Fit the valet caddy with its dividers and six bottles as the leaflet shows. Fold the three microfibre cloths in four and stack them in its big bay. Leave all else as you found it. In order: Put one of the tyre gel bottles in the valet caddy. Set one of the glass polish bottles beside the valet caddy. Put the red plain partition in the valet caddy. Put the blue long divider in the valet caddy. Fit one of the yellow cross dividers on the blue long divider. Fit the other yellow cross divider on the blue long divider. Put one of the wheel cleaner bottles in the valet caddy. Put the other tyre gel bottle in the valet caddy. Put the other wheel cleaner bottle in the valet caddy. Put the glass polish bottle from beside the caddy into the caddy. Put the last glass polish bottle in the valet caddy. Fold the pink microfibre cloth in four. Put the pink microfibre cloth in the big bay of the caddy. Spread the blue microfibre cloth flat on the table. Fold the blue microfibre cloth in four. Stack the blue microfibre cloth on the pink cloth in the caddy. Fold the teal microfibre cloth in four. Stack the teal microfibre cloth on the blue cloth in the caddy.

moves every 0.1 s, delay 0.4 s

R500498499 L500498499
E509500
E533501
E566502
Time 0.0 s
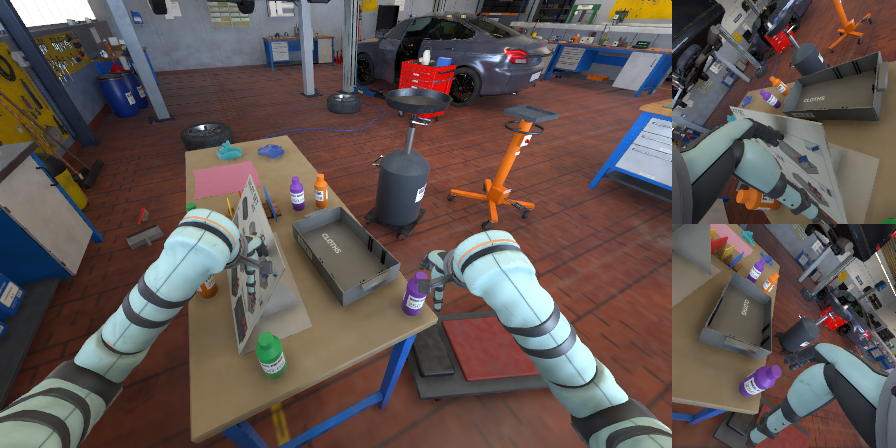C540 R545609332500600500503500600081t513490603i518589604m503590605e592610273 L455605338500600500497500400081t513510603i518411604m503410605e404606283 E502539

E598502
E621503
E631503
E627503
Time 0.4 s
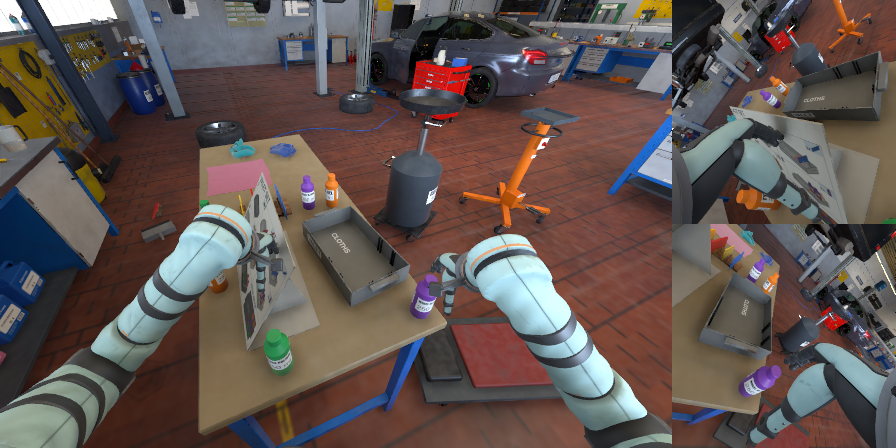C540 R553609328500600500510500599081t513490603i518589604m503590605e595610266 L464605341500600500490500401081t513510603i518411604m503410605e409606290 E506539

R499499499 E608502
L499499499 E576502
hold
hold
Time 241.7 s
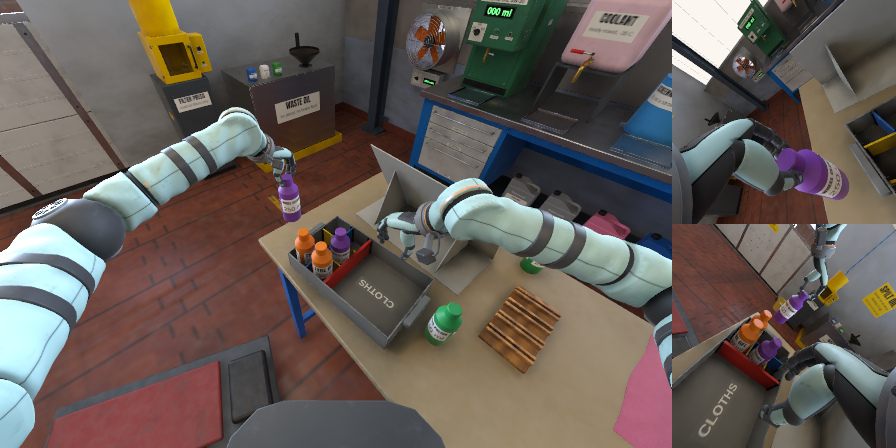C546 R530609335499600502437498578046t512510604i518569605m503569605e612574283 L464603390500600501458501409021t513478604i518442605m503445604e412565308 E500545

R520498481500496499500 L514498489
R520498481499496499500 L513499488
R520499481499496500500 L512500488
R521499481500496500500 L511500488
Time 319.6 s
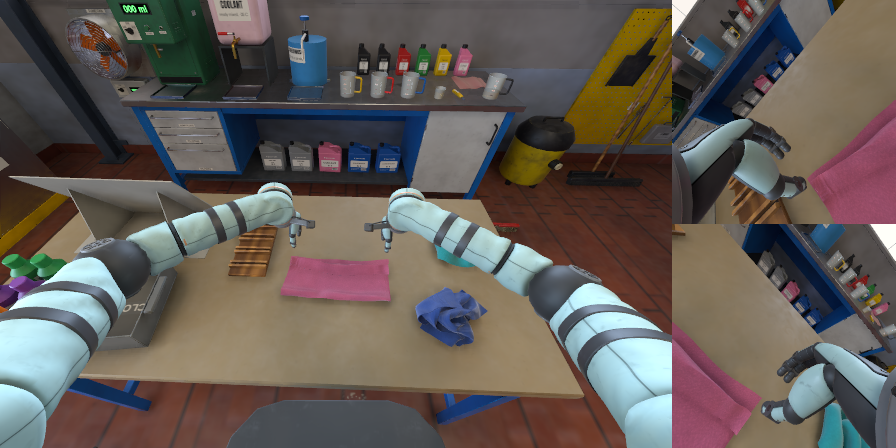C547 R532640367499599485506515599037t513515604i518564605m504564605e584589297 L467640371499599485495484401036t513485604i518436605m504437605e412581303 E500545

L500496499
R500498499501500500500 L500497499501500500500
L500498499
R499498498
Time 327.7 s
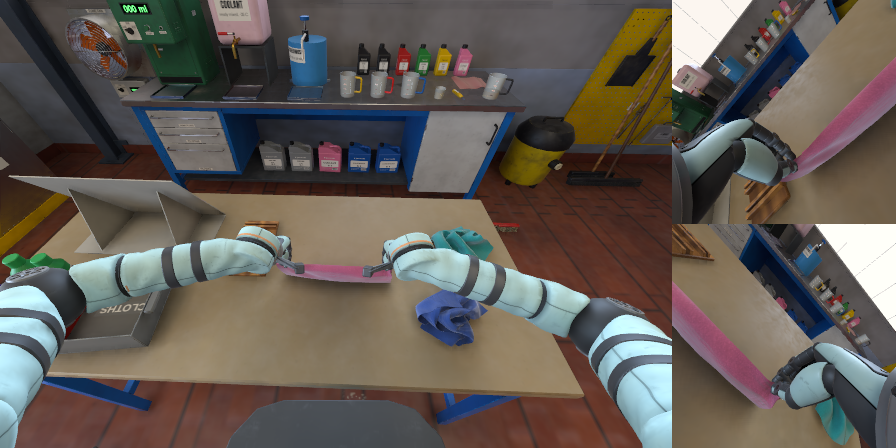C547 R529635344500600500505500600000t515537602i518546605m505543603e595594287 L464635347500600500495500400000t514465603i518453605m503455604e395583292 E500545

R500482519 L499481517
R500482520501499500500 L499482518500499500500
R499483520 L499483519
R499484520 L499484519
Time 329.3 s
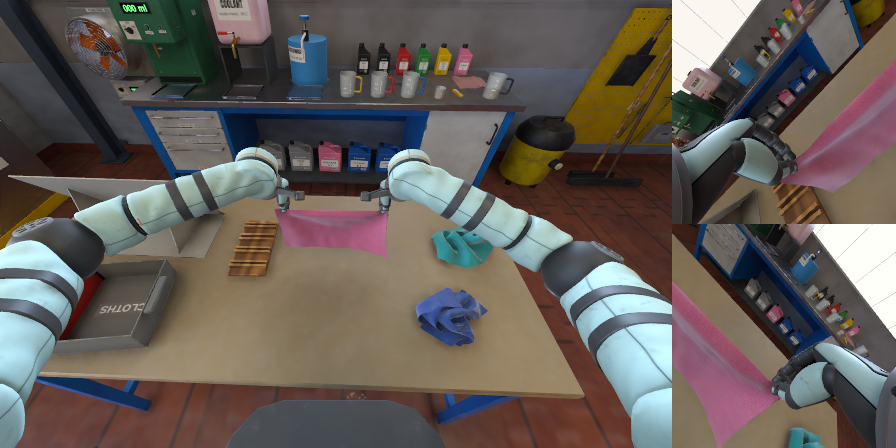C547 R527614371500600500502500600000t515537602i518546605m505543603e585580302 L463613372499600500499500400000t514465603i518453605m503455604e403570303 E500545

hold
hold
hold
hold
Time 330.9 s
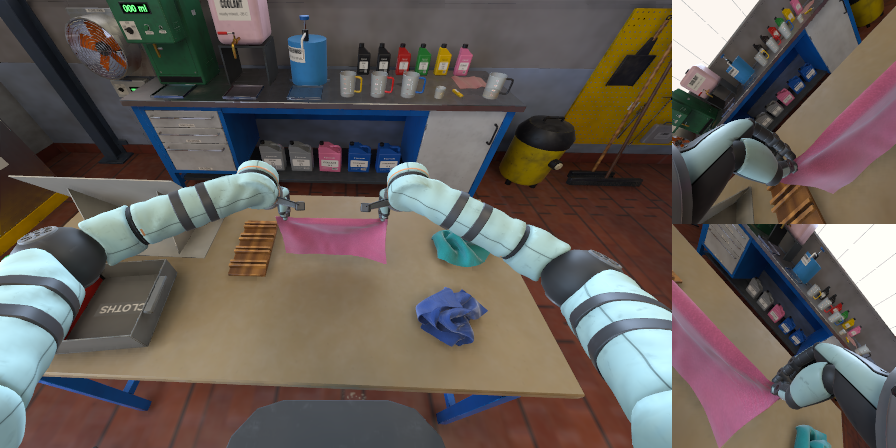C547 R527620369500600500501500600000t515537602i518546605m505543603e586583300 L463620370500600500499500400000t514465603i518453605m503455604e402573302 E500545

R500512486e505505493 L500512486
R500512485 L500512485
R500512485 L500511485
R500511485 L499512484
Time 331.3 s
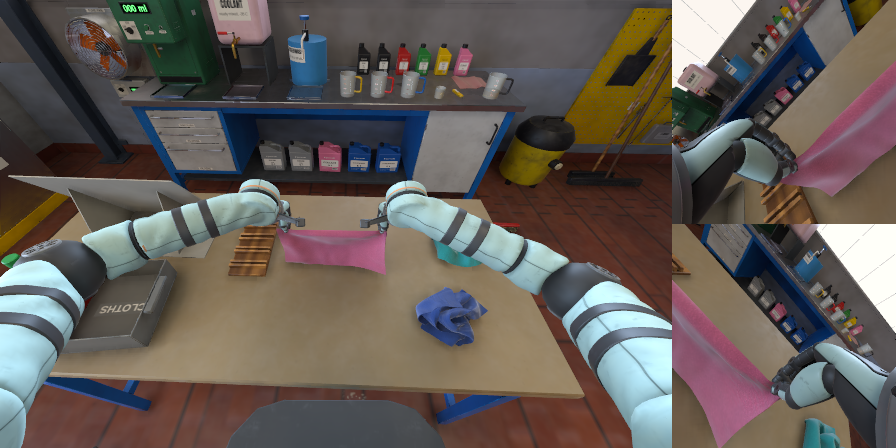C547 R527627365500600500501500600000t515537602i518546605m505543603e587587297 L463627365500600500499500400000t514464603i518453605m503455604e401577299 E500545

R500511484 L499511485e495505495
R500511484 L500511485
R500511484 L500510484
R500510485 L500510484
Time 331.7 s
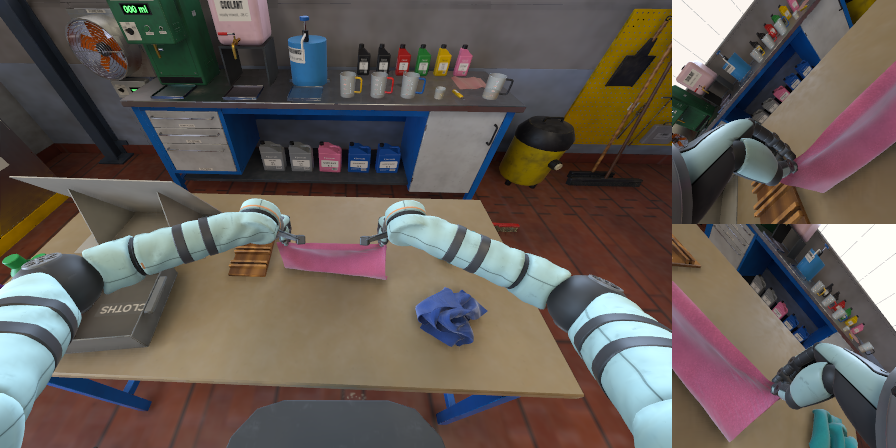C547 R527633359500600500501500600000t515537602i518546605m505543603e589590294 L463633360500600500499500400000t514465603i518453605m503455604e399581296 E500545

R500510484 L500511484
R500510484 L499510484
R500510484 L500510484
R500510484 L500510484
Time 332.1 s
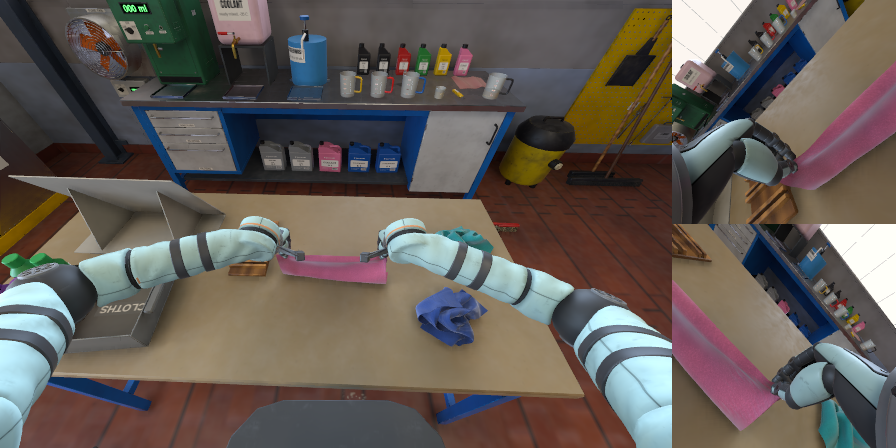C547 R527639352500600500501500600000t515537602i518546605m505543603e591594290 L463638353501600500499500400000t514465603i518453605m503455604e397583294 E500545

R500510484 L500510483
R500510483 L499510483
R500509483e504504492 L500509483
R500508483e504504492 L500508483
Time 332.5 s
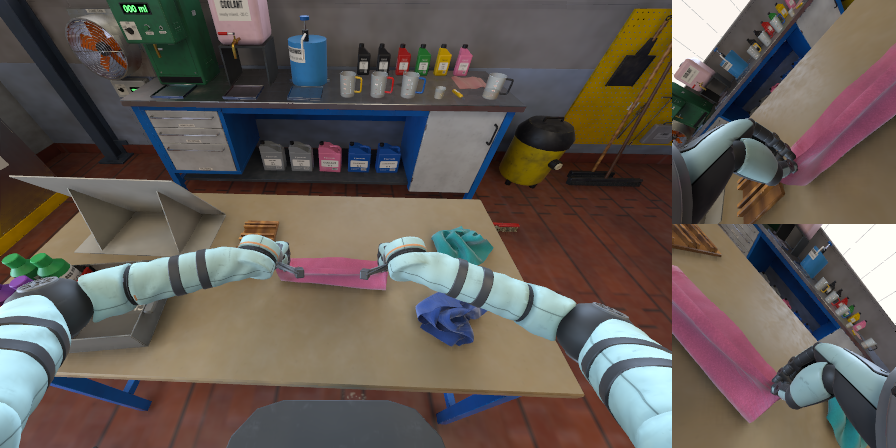C547 R527644344500600500501500600000t515537602i518546605m505543603e593598285 L463644345501600500499500400000t514464603i518453605m503455604e395588289 E500545

R500508483e503505491 L500508483
R500509482e503506491 L499509482
R500508482 L500508482
R499507482 L500507482
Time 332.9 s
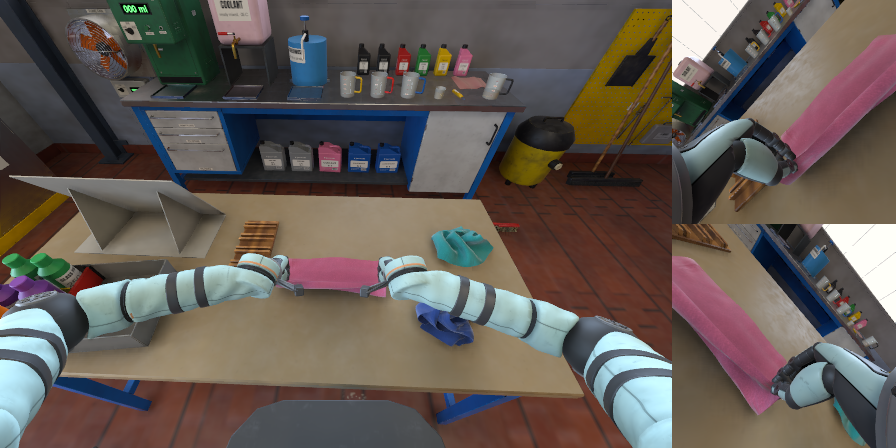C547 R527649338500600500501500600000t515537602i518546605m505543603e594601282 L462649339501600500499500400000t514465603i518453605m503455604e394591287 E500545

R500506483 L499506482e497504493
R500506484 L499506484e497503495
R500506486 L500506486
R500504489 L500504489
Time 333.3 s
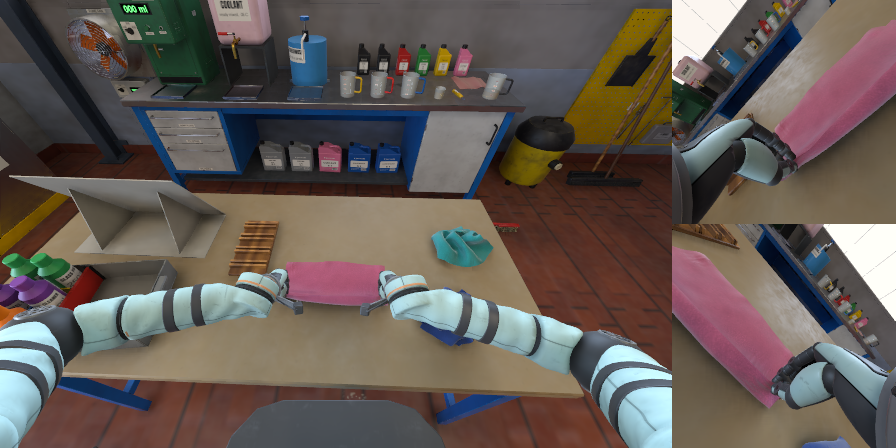C547 R527653331500600500501500600000t515537602i518546605m505543603e595603278 L462653332501600500499500400000t514465603i518453605m503455604e393594283 E500545

R500502492 L500502492
R500501495
L500499498
hold
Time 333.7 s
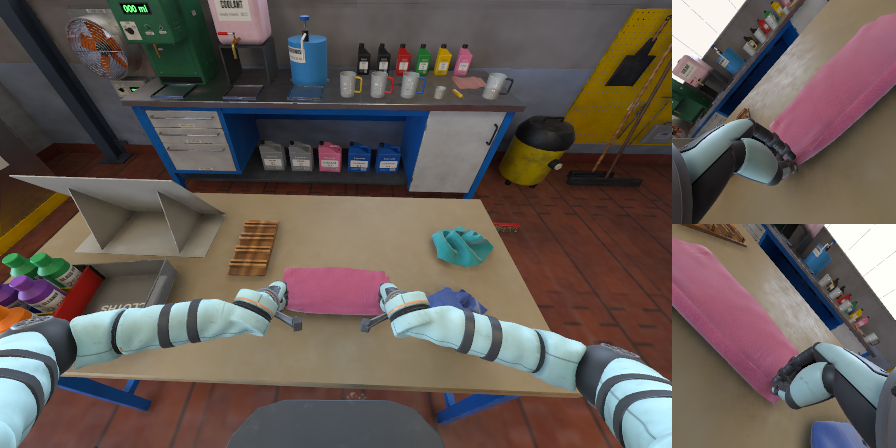C547 R527656324500600500501500600000t515537602i518546605m505543603e596606273 L462656325501600500499500400000t514465603i518453605m503455604e391597279 E500545

hold
Rt503529482
Rt502519489i498485492m499498498 Lt503478488i499516492m501504498
Rt499498499i499501499m498509501 Lt500499498i499500498m501493500
Rt498483502i498513500m499515502 L500499499t499515501i500488500m500485501
Rt498479502i495516501m499517502 Lt499519501i500486500m500485501
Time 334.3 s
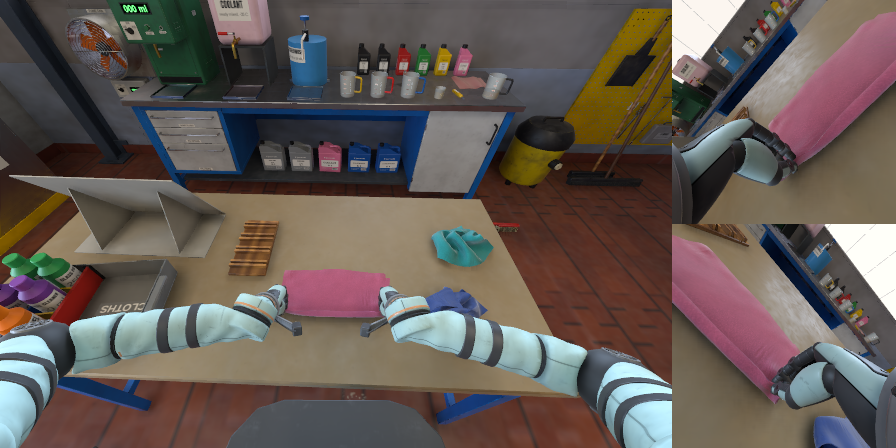C547 R527656323500600500501500600000t515537602i518546605m505543603e596607272 L462656324501600500499500400000t514464603i518453605m503455604e391597278 E500545

Rt499481503i498514501 Lt499518502
Rt499491501i499506501m499505501 Lt500508501m500496501
Rt500498500i500501500 Li500499500
Lm500501500
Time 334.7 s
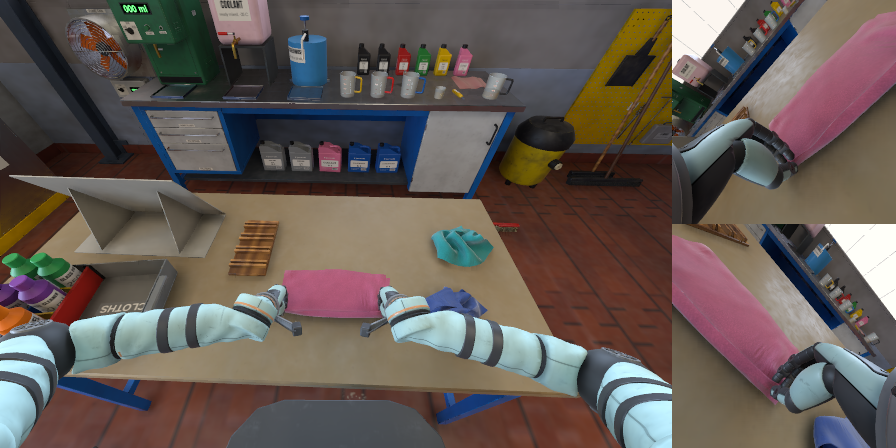C547 R527656323500600500501500600018t513526604i518555605m504556605e596607273 L462656324500600500499500400018t513474604i518444605m503443605e391597279 E500545

hold
hold
hold
hold
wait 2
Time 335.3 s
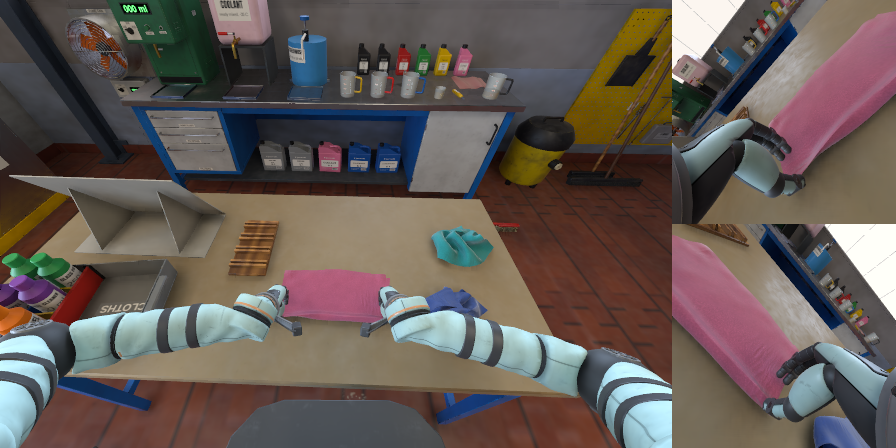C547 R527656323500600500501500600030t513518604i518561605m503561606e596607273 L462656324500600500499500400030t513482605i518439605m504439605e391597279 E500545

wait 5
R500494497e501494498 L499494498e500493499
R501488496 L499488496
R501484495501500500500 L499484495
R501482495 L499482496500501501500
R500479499 L499478500
R500478502 L500478502500500500500
R500477504e501494508 L500478503
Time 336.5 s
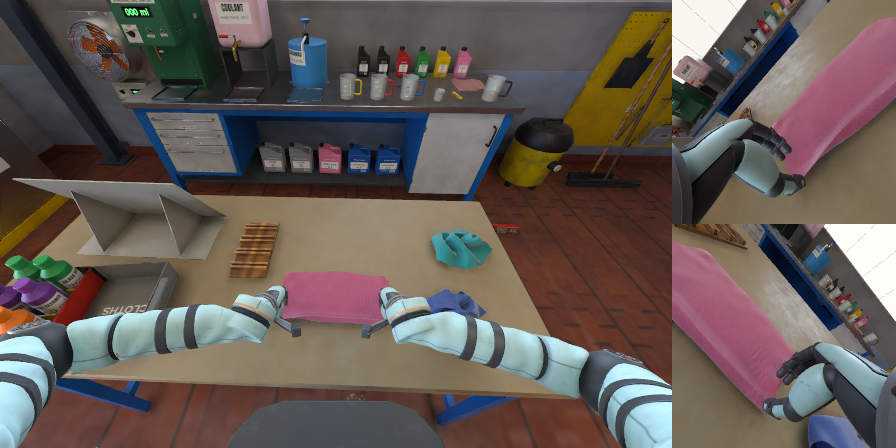C546 R527655323500600500501500600030t513518604i518561605m503561606e597607272 L462655323500600500499500400030t513482605i518439605m504439605e391597279 E500545

R500478503e501493509 L500478503
R501480502 L500480502
R500482502 L500482502
R500486501 L501485501
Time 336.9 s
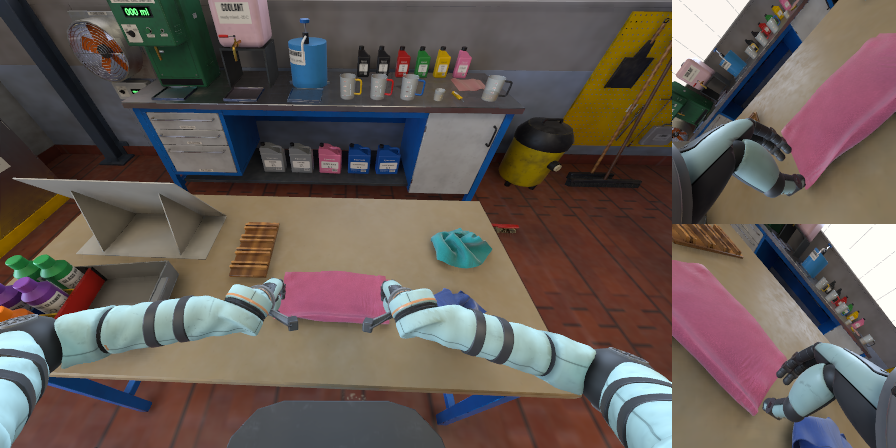C546 R527645323500600501501499600030t513518604i518561605m503561606e597605274 L461645324500600500498500400030t513482605i518439605m504439605e389593280 E500545

R500490500 L500489501
R500494500
hold
hold
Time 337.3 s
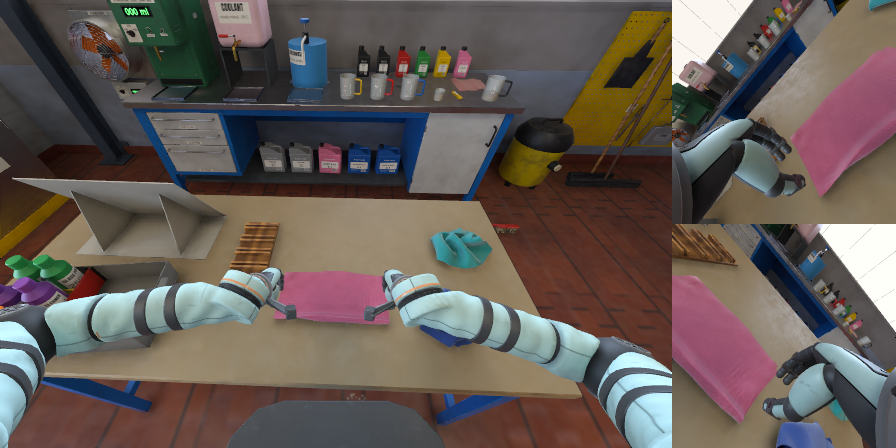C546 R527638324500600501501499600030t513518604i518561605m503561606e597603276 L461638325500600500498500400030t513482605i518439605m504439605e388590282 E500545

hold
R498499499500496500500 L503499501500504500500
R495499499500493500500 L506499503500508500500m500499500
R492500500500490500500 L508500505500510500500e501492507
R490501499500487501500t500499500i500501500 L510500506500513500500t500501500i500499500
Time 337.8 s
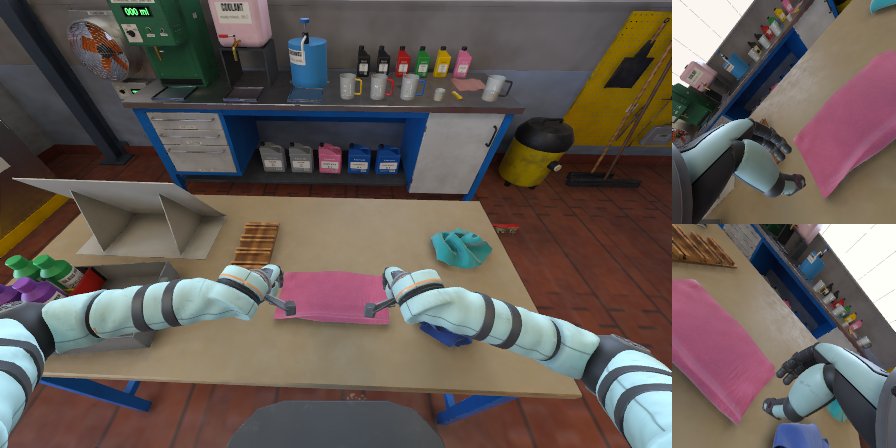C546 R527636324500600501501499600030t513518604i518561605m503561606e597603277 L461636325500600500498500400030t513482605i518439605m504439605e388589282 E500545

R490501498500486501500 L511500506500515500500
R490500499500485500500i500501500m500501500 L511501506500515500500
R489500499500485500500t500499500 L512500507500515499500
R488501499500485500500i500501500 L511500507500516499500t500501500m500499500
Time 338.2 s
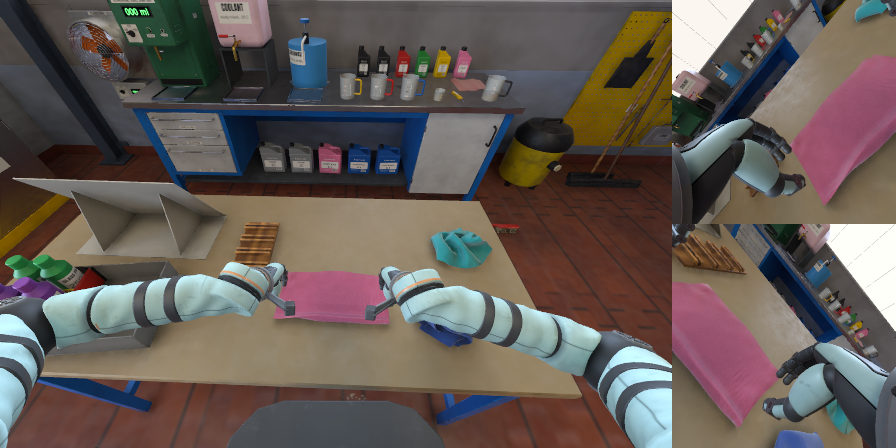C546 R524637325500600501489500599030t513518604i518561605m503561606e598601278 L464637327500600500485500401031t513482605i518439605m504439605e389587285 E500545

R489501499500485500500 L511501507500516500500
R489500499500485501500t500499500 L511501506500516500500i500499500
R489500499500485501500 L512500506500515499500
R489501499500485500500t500499500i500501500m501501499 L512500506500515499500t500501500m500499500
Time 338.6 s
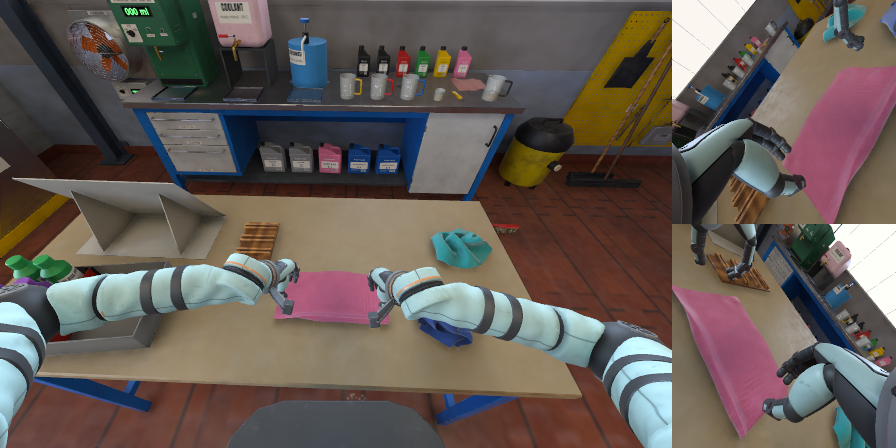C546 R520638324500600500469500595032t513517604i518562605m503562606e599598280 L469638330500600500465500406032t513483605i518438605m504439605e389585287 E500545

R489501498500485500500e499490510 L511500507500516500500
R489500499500485500500t500499500m500501500 L511501507500516500500i500499500
R489500499500485500500 L511501507500515500500
R489500499500485501500t500499500m500501500 L511501506500515500500t500501500m500499500
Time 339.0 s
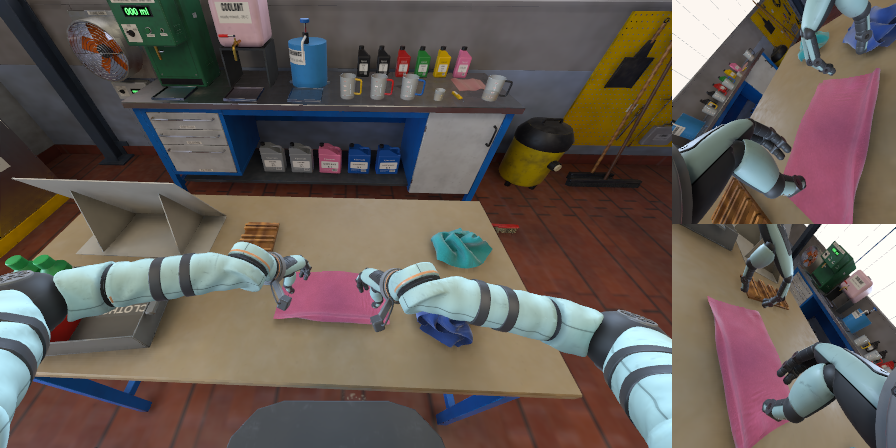C546 R515639324500600501448499585033t513517604i518562605m503562606e599596283 L474639334500600500444500417033t513484605i518438605m503438605e391582290 E500545

R489501499500485501500 L511500506500516500500
R489501499500485500500t500499500i500501500m500501500 L511500507500516500500t500501500i500499500
R489501498499485500500 L512500507500516500500
R489500499500485500500t500499500i500501500 L511501506500516500500t500501500
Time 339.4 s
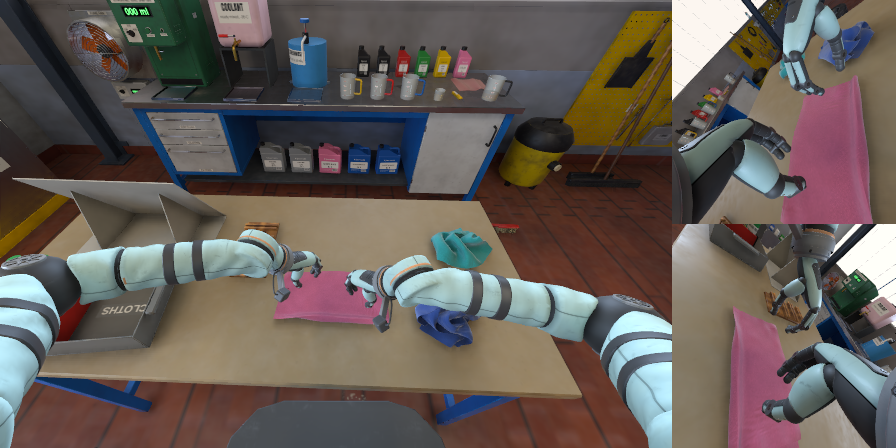C546 R510639324500600501429500571035t513516604i518563605m503563605e598592287 L479640337500600500425499433035t512484605i518437605m503437605e395578295 E500545

R489500499500485500500 L511501506500515500500
R489500499500485500500t500499500i500501500m500501500 L511500507501515500500t500501500m500499500e517498510
R489502499500485500500 L511501507501516500500e518501508
R488503499500485500500t500499500m500501500 L512502506500516500500t500501500i500499500m500499500
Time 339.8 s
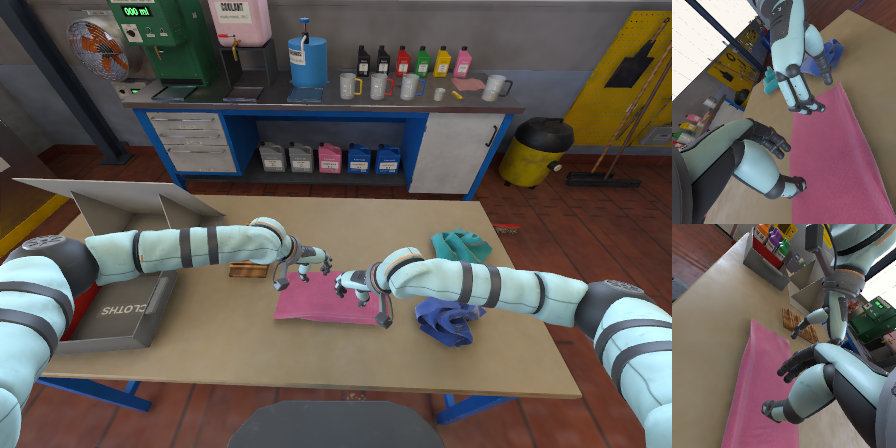C546 R504641324500600500413500550037t512515604i518564605m503564605e594588293 L485641341499600499410499457037t512485605i518436605m503436605e402574301 E500545

R488504498500485500500 L512504506500516500500
R489508498500486500500t500499500i500501500m500501500 L511507506500515500500
R490515499500487500500 L510514505500513500500
R492521499500490500500 L508521504501511499500
